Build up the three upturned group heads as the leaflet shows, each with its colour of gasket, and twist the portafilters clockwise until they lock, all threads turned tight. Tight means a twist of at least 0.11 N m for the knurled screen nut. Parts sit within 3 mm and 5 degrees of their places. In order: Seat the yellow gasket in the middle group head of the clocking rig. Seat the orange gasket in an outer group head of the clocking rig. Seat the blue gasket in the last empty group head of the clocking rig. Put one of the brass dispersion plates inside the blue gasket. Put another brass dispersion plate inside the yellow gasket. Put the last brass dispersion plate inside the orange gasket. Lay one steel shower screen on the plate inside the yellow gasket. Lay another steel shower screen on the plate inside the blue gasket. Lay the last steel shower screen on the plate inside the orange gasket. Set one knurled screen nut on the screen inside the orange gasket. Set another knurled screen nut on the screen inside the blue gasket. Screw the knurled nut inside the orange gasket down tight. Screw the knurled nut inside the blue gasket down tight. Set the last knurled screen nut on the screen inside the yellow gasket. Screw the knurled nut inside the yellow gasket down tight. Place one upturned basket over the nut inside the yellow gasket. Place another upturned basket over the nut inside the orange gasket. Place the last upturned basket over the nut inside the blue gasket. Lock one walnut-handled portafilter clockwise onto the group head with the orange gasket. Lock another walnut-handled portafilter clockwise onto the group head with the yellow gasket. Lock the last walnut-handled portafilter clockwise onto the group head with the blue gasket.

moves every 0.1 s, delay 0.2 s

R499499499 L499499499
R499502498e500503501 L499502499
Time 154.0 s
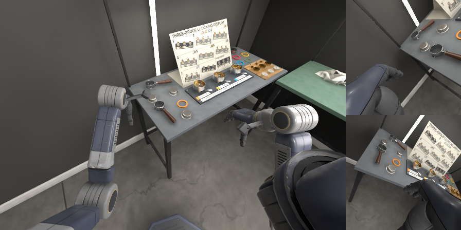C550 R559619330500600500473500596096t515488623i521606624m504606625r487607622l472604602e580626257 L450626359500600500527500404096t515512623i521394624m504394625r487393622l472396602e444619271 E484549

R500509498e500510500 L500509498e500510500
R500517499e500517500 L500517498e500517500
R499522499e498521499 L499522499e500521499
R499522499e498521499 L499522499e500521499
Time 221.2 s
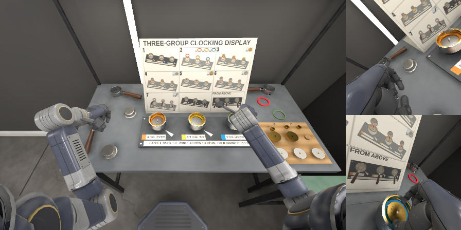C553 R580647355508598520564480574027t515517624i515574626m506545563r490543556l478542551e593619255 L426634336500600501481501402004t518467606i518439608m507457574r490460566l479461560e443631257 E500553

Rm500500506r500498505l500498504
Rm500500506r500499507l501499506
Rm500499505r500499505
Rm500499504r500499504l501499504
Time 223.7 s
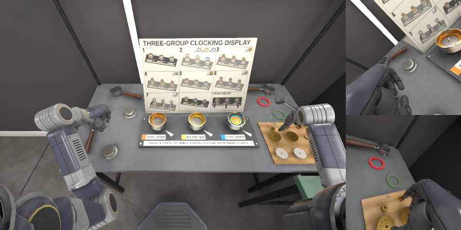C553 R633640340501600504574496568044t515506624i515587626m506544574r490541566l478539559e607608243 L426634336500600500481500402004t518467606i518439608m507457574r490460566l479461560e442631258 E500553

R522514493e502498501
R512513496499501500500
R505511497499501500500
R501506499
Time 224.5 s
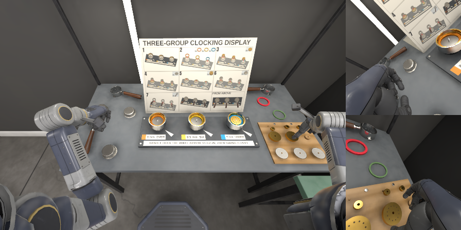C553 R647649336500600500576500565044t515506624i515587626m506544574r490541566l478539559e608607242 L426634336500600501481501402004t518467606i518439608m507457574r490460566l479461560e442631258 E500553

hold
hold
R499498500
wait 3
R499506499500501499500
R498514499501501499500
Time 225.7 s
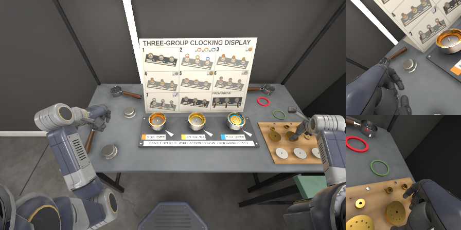C553 R647655336501600500577499564044t515506624i515587626m506544574r490541566l478539559e605610242 L426634336500600500481500402004t518467606i518439608m507457574r490460566l479461560e442631258 E500553

hold
R499500499
hold
Rt500504500i500496500
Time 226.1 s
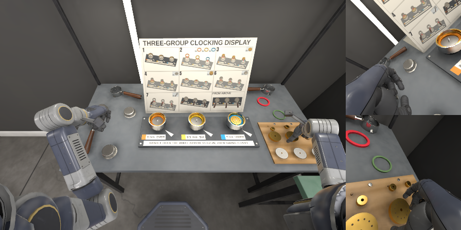C553 R647659336501600500577499564044t515506624i515587626m506544574r490541566l478539559e605610243 L426634336500600500481501402004t518467606i518439608m507457574r490460566l479461560e442631258 E500553

hold
Rt500504500i500496500
Rt500504500i500496500
Ri500496500
Rt500503500i500496500
Rt500503500i499495500
Rt501503500i500500499
Rt500504500i500501500
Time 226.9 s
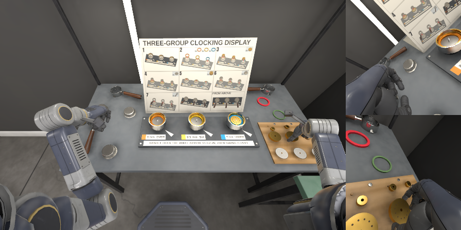C553 R647659336501600500577499564033t515513625i515579626m506544574r490541566l478539559e605610243 L426634336500600500481500402004t518467606i518439608m507457574r490460566l479461560e442631258 E500553

Ri501495500
Rt500509499i501488499m500500497r500500497l501500498
Rt501513498i501483498
Rt501514498i501486498m500500497r500500497l501500497
Rt501516498i501485498m500500497r500500497
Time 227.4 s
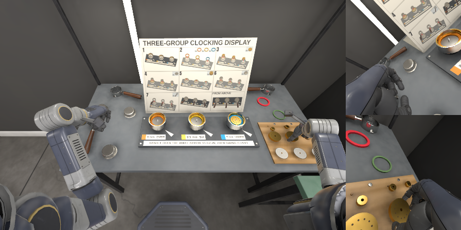C553 R647659336501600500577499564031t515515625i515578626m506544573r490541564l479539558e605610243 L426634336500600500481501402004t518467606i518439608m507457574r490460566l479461560e442631258 E500553

Rm500500497l501500498
Rm500500497r500500497l501500498
Rm500500497l500500498
R499498499m500500497r500501497l500500498
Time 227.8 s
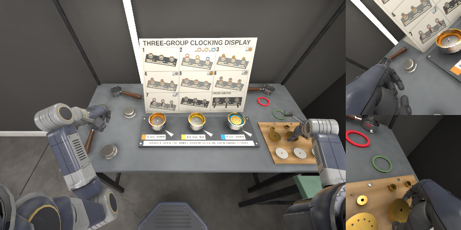C553 R647659336501600500577499564030t515515625i515578625m506544569r490540561l479539555e605610243 L426634336500600500481501402004t518467606i518439608m507457574r490460566l479461560e442631258 E500553

R499496499
R500491499i502484497m500500497r500501497l500501498
R500485499e506494499
R496477499e507492499
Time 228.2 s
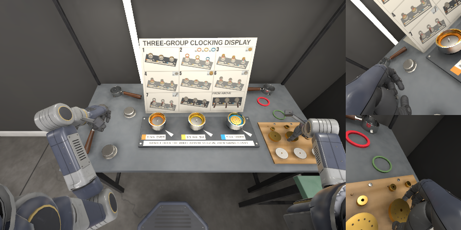C553 R647657336501600500577499564030t515515625i515578626m506544565r490541558l479540553e605610242 L426634336500600500481500402004t518467606i518439608m507457574r490460566l479461560e442631258 E500553

R490468501i501485498m500501498r500501499l500501499e507492500
R478465503500498500500e505494502
R463469505e502498504
R452477507500498500500e499501507
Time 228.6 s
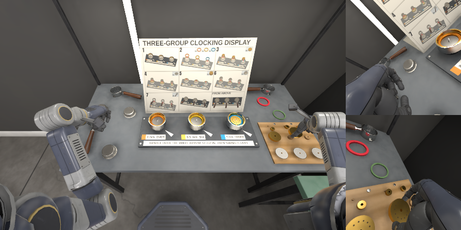C553 R642645337501600501576499565031t515515625i515577625m506545563r490542556l478541551e607607242 L426634336500600501481501402004t518467606i518439608m507457574r490460566l479461560e442631258 E500553

R447486508500497500500e496504510
R446491507e494505513
R445495507500498501500e493506516
R445498508499497501500e493506519
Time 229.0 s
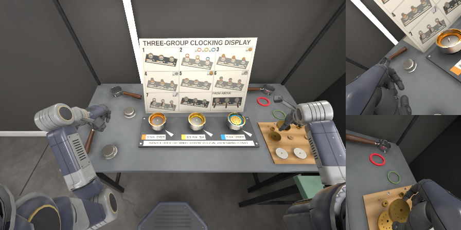C553 R620639340502600501574498567031t515515625i514577626m506545562r490542556l478541551e606609246 L426634336500600500481500402004t518467606i518439608m507457574r490460566l479461560e442631258 E500553

R445499508e492505522
R445498508500498500500e491503523
R445498508500498500500e490503525
R446499507500498500500e489502528
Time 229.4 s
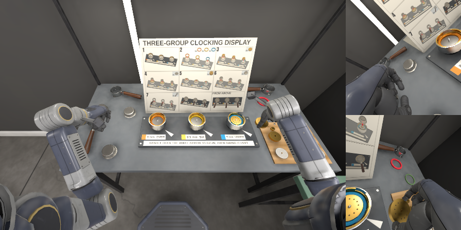C553 R596638344501600501572499570031t515515625i514577626m506545562r490542556l478541551e602611254 L426634336500600500481501402004t518467606i518439608m507457574r490460566l479461560e442631257 E500553

R446499507500497500500e487501530
R445499508e485499532
R445499508500498501500e482498534
R446499508499497501500e480497534
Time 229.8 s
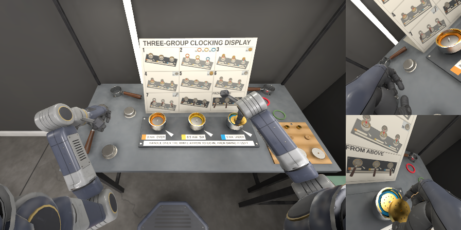C553 R572638348501600500569499572031t515515625i514577626m506545562r490542556l478541551e596612267 L426634336500600501481501402004t518467606i518439608m507457574r490460566l479461560e442631257 E500553

R446499507e477496534
R447500507500498500500e475495533
R450501507501498500500e474495529
R456502506500498501500e475496524
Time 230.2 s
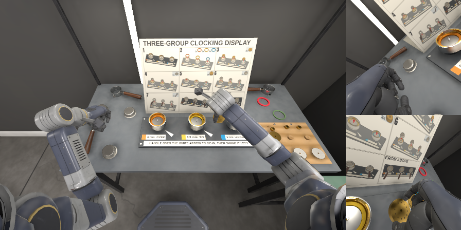C553 R548639352501600500567500574031t515515625i514577626m506545562r490542556l478541551e586611282 L426634336500600500481500402004t518467606i518439608m507457574r490460566l479461560e443631257 E500553

R464503505500498501500e478496519
R474504503
R483505501
R491505500500499500500
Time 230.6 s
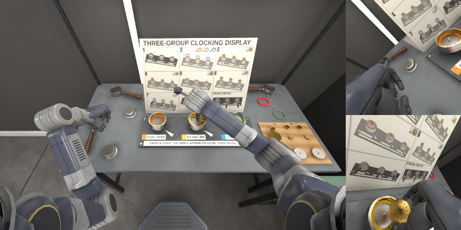C553 R532640354500600500565500576031t515515625i514577626m506545562r490542556l478541551e577609291 L426634336500600500481500402004t518467606i518439608m507457574r490460566l479461560e443631257 E500553

hold
hold
hold
hold
hold
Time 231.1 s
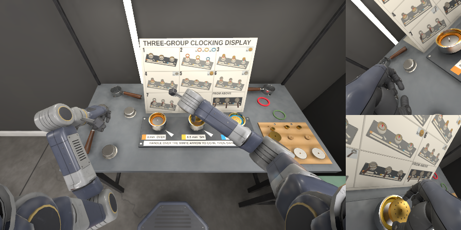C553 R529642355500600499564500576031t515515625i514577626m506545562r490542556l478541551e575609291 L426634336500600500481501402004t518467606i518439608m507457574r490460566l479461560e443631257 E500553

R501499499
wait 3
R501502499
R501506500501500500500
R501509500
R501509499
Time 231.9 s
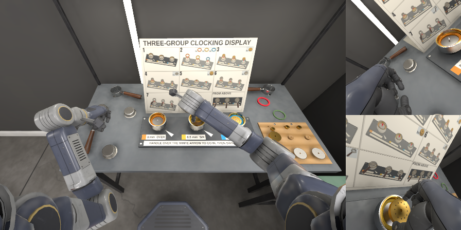C553 R530644355500600500564500576031t515515625i514577626m506545562r490542556l478541551e575610290 L426634336500600500481501402004t518467606i518439608m507457574r490460566l479461560e443631257 E500553

R500507498
R500506498
R500505499
R500503499
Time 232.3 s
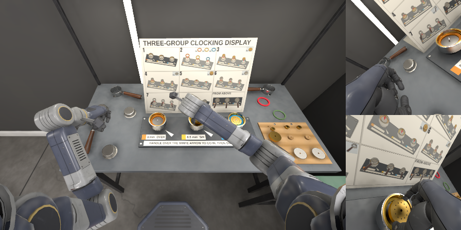C553 R530648355500600500564500576031t515515625i514577626m506545562r490542556l478541551e575611289 L426634336500600500481501402004t518467606i518439608m507457574r490460566l479461560e443631257 E500553

R500501499
hold
hold
Rt501512498i502488498r500501499
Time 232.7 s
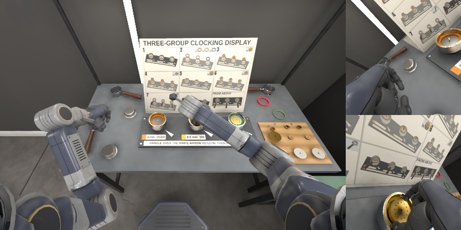C553 R530649355500600500564500576031t515515625i514577626m506545562r490542556l478541551e575612288 L426634336500600500481501402004t518467606i518439608m507457574r490460566l479461560e443631257 E500553

R500498499t500504500i500496500r500501500
Rt500499500i500501500r500499500
R500497499t500498500i499502500r500499500
R501496499t500496500i500505500m500500501r500499501l500500501
R501497499t500497500i500504500m500499506r500500503l500500503
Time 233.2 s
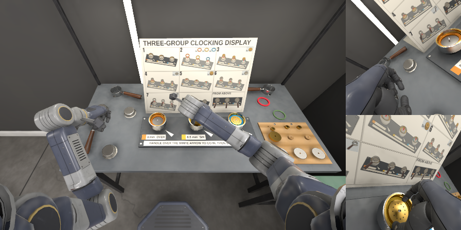C553 R530648355500600500564500576031t515515625i514578626m506545562r490542556l478541551e575612289 L426634336500600500481501402004t518467606i518439608m507457574r490460566l479461560e443631257 E500553

R500498499r500499504l500499503
Ri501501500m500500506l501497503
Rm500500505l501498503
Rr500500502
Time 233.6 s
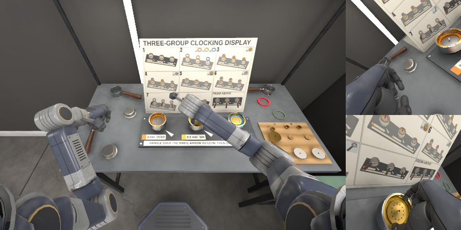C553 R530647355500600500564500576035t514512625i515582626m506544568r490541560l478540554e575611289 L426634336500600500481501402004t518467606i518439608m507457574r490460566l479461560e443631257 E500553

R501498499t501495500i500504500r500500502l500501503
R501492499t501492500i500506500m500500502
R503485498500501500500m500500502r500500502l500500502e504494505
R515483496500502500500t500496500r500500502e511495500
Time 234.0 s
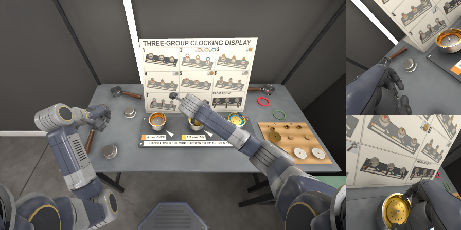C553 R530646355500600500564500576040t515509625i515584626m506544572r490541562l478539558e575611289 L426634336500600500481501402004t518467606i518439608m507457574r490460566l479461560e443631257 E500553

R530485493500503500500t499500500m500500501l501500501e518499490
R543489490500505500500t500501500r500500502e524503481
R551493489500505500500t500501500e527505475
R554496489500505500500r500500502e526505471
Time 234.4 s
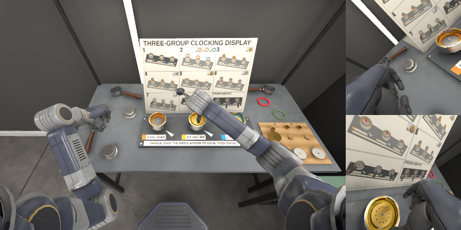C553 R542640353500600501568499573045t515506625i515587626m506544574r490541564l479539559e583610285 L426634336500600501481501402004t518467606i518439608m507457574r490460566l479461560e443631257 E500553

R554498489500505500500e523504470
R554499488500505500500e521504469
R554499488500506500500e518503470
R553499489500506500500e515501472
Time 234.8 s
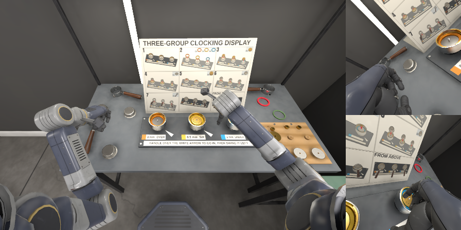C553 R566639348500600501574500568045t515506625i515587626m506544574r490541566l479539559e593613271 L426634336500600500481501402004t518467606i518439608m507457574r490460566l479461560e443631257 E500553

R553499489500505500500e513500473
R554500488500505499500e512499474
R554500488500506499500e510498476
R553501488500506500500e509497478
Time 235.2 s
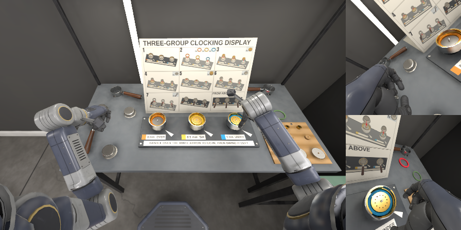C553 R590639343500600501579500561045t515506625i515587626m506544574r490541566l479539559e599613258 L426634336500600500481501402004t518467606i518439608m507457574r490460566l479461560e442631258 E500553

R552503489500505500500e508497480
R550506490500505500500e506498483
R546509490500505499500e503498486
R537513491500504499500e501500489
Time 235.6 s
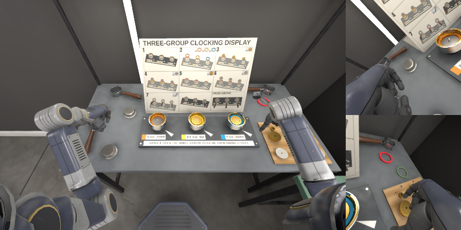C553 R613640339499600500584500555044t515506625i515587626m506544574r490541566l479539559e603612249 L426634336500600500481501402004t518467606i518439608m507457574r490460566l479461560e442631258 E500553

R526516494500503500500e499502492
R514515496500502500500e497503496
R506512497501502499500e497503497
R502506498e498502499
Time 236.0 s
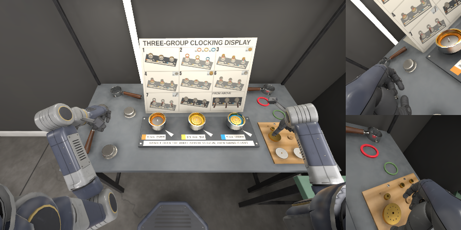C553 R625647336499600500586501551044t515506625i515587626m506544574r490541566l479539559e602613245 L426634337500600500481501402004t518467606i518439608m507457574r490460566l479461560e442631258 E500553

R500501499
R499499499500500500500
hold
R499500500
R499506500
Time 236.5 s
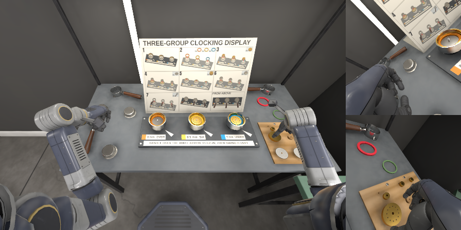C553 R626649336500600500587500550044t515506625i515587626m506544574r490541566l479539559e602613245 L426634336500600501481501402004t518467606i518439608m507457574r490460566l479461560e442631258 E500553

R499513499500500499500
R499516499
R499516499501500499500
R499513499
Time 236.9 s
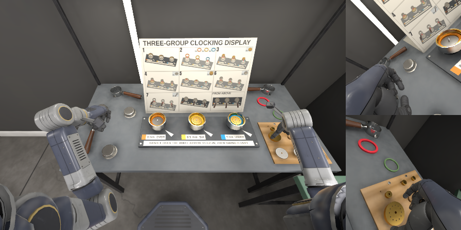C553 R626654336501600500587499550044t515506625i515587626m506544574r490541566l479539559e600615244 L426634336500600500481501402004t518467606i518439608m507457574r490460566l479461560e442631258 E500553

R499509499
R499504499
hold
R500499499
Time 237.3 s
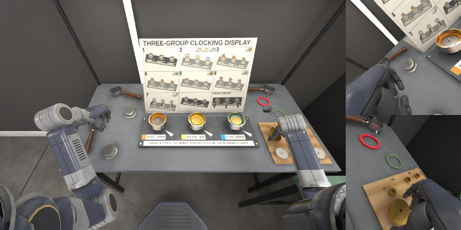C553 R626659336501600501587499550044t515506625i515587626m506544574r490541566l479539559e598616244 L426634336500600500481501402004t518467606i518439608m507457574r490460566l479461560e442631258 E500553

Rt500504500i500496500
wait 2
Rt500503500i500496500
Rt500503500i500496500
Rt500503500i500496500
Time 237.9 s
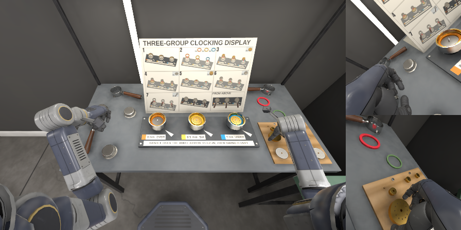C553 R626659336501600501587499550038t515510625i515583626m506544574r490541566l479539559e598616244 L426634336500600500481501402004t518467606i518439608m507457574r490460566l479461560e442631258 E500553

Rt500503500i500495500
Rt500503500i500495500
Rt500503500i500495500
Rt500504500i500499500
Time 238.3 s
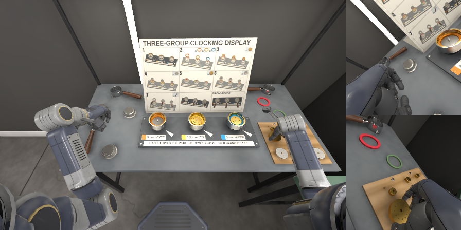C553 R626659336501600501587499550032t515514625i515577626m506544574r490541566l479539559e598616244 L426634336500600500481500402004t518467606i518439608m507457574r490460566l479461560e442631258 E500553

Ri500496499
Rt501508499i501490498m500500498r500500498l500500498
Rt501514498i502485497m500500497r500500497
Rm500500497l500500497
Rt501515498i501485498m500500497r499500497
Rm500500497r499500497l501501498
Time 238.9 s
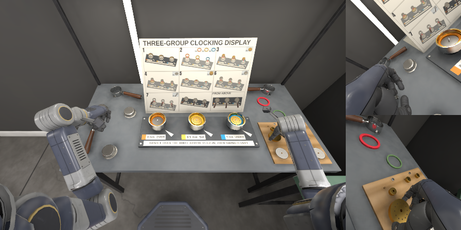C553 R626659336501600501587499550030t515515625i516576625m506544572r491541564l479540557e598616244 L426634336500600500481500402004t518467606i518439608m507457574r490460566l479461560e442631258 E500553

Rm500500497l501501498
Rm500500497r500500497l500501498
hold
Ri502485497m500500497r500501497l500500498
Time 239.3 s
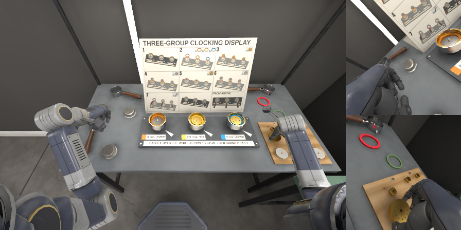C553 R626659336501600501587499550030t515515625i515575625m506544568r490541561l479541554e598616244 L426634336500600500481501402004t518467606i518439608m507457574r490460566l479461560e442631258 E500553

hold
R499499499m500500497r500501498l500501498
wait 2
R498497499m500501499r500501499l500500499
R499494499
R499488499
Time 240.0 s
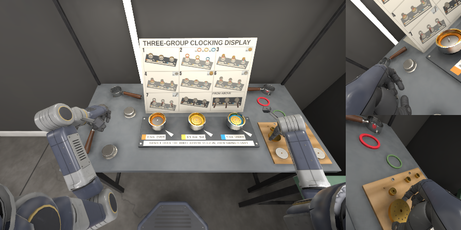C553 R626659336501600501587499550030t515515625i515575625m506544563r490542557l478542552e598616244 L426634336500600500481500402004t518467606i518439608m507457574r490460566l479461560e442631258 E500553

R498482499e508493503
R494474499500499500500
R488467500499498500500
R474468502499497500500
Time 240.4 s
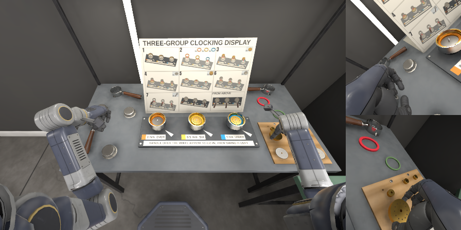C553 R625653336501600501587499550030t515515625i515575625m506545563r490542556l478541551e600614244 L426634336500600500481500402004t518467606i518439608m507457574r490460566l479461560e442631257 E500553

R461473505500497500500e503496514
R452481505500497500500e500498517
R449487505500497500500e496501519
R448492506500497500500e493502522
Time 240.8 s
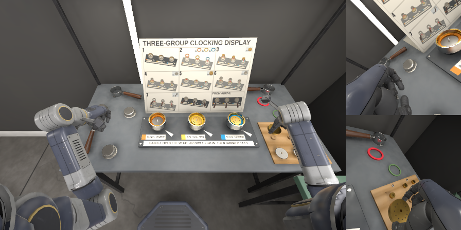C553 R612641338501600501584499554030t515515625i515575625m506545563r490542556l478541551e601613250 L426634336500600500481501402004t518467606i518439608m507457574r490460566l479461560e442631257 E500553

R447496506499496500500e491502524
R447498506499496500500e490502525
R448499505500497501500e488501526
R448499505500497501500e487501528
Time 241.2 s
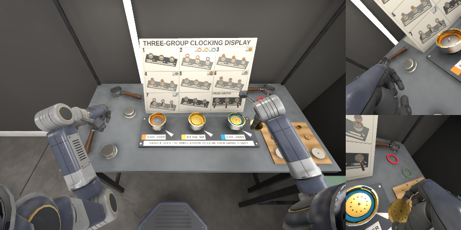C553 R589638341501600500581499558030t515515625i515575625m506545563r490542556l478541551e598614260 L426634336500600500481500402004t518467606i518439608m507457574r490460566l479461560e442631257 E500553

R448499506500496500500e485499530
R448498506500496500500e482498531
R448498506500497500500e479497531
R448499505500497501500e477496531
